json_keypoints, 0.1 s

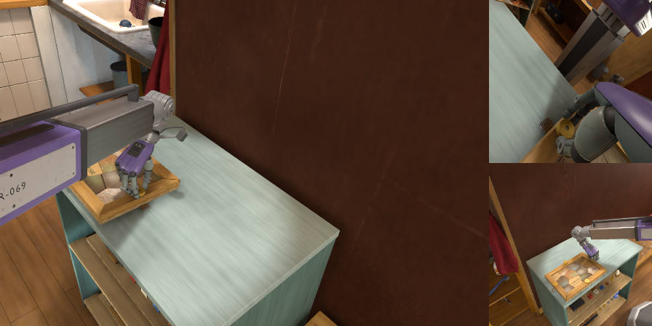R 471 409 50, 0 -1 -100, -85 -52 0, 26, tips 15 25 122, 24 67 123, 6 65 123, -8 31 78, -18 32 70. Base. Camera 274 -362 719, 46 67 -58, 86 -50 10
{"arm": {"points": [471.1, 409.4, 170.3, 490.9, 420.8, 50.3, 451.7, 396.6, 50.3], "thumb": [14.6, 25.0, 122.1], "index": [24.0, 67.2, 122.6], "middle": [6.1, 64.9, 122.9], "ring": [-8.5, 31.2, 78.2], "little": [-18.1, 32.3, 70.0]}, "base": [0.0, 0.0, 0.000]}

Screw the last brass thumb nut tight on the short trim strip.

{"arm": {"points": [470.4, 408.5, 169.3, 492.7, 411.9, 49.4, 448.6, 405.4, 49.3], "thumb": [14.4, 25.2, 122.0], "index": [24.0, 64.3, 122.6], "middle": [6.6, 65.4, 122.9], "ring": [-8.5, 31.1, 77.3], "little": [-17.6, 31.9, 70.1]}, "base": [0.1, 0.0, 0.000]}
